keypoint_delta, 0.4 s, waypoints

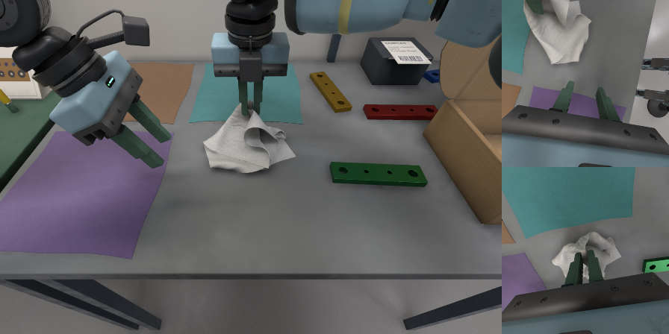R 0 273 373, 1 100 1, 100 -1 1, 11. L -139 259 258, 42 91 1, 1 1 -100, 42. Base. Head 0 50. Camera 347, 0 77 64, 100 0 0

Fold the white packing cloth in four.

R501536517504501500493501500 L500500500 B500500500
